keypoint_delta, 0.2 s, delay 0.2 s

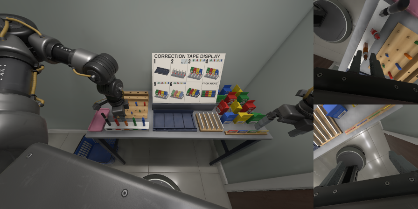R 478 387 198, 0 100 0, 96 0 -27, 110. L -179 473 318, 0 100 0, -23 0 97, 21. Camera 597, 0 76 65, 100 0 0

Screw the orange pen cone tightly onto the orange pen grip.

R500500500 L500500499471501477529501525
